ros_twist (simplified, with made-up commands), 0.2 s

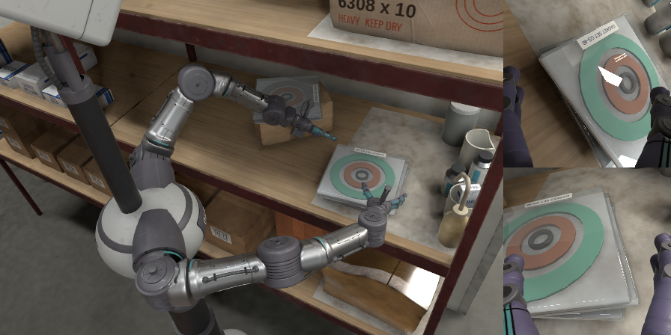R 572 -36 1214, 57 76 -31, 77 -62 -13, 83, tips 0 -50 96, 8 49 97, -8 49 97. L 504 187 1242, 78 -20 -59, 11 -89 45, 83, tips 0 50 96, 8 -49 97, -8 -49 97. Camera 172 -671 2033, 9 71 -70, 97 -23 -11

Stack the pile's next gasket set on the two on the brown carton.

right_twist: {linear: {x: -0.009, y: 0.010, z: -0.087}, angular: {x: 0.00, y: 0.00, z: 0.00}}
right_gripper: {position: 0.083}
right_thumb: {thumb_x: 0.000, thumb_y: 0.000, thumb_z: 0.000}
right_index: {index_x: 0.000, index_y: 0.000, index_z: 0.000}
right_middle: {middle_x: 0.000, middle_y: 0.000, middle_z: 0.000}
left_twist: {linear: {x: 0.000, y: 0.000, z: 0.000}, angular: {x: 0.00, y: 0.00, z: 0.00}}
left_gripper: {position: 0.083}
left_thumb: {thumb_x: 0.000, thumb_y: 0.000, thumb_z: 0.000}
left_index: {index_x: 0.000, index_y: 0.000, index_z: 0.000}
left_middle: {middle_x: 0.000, middle_y: 0.000, middle_z: 0.000}
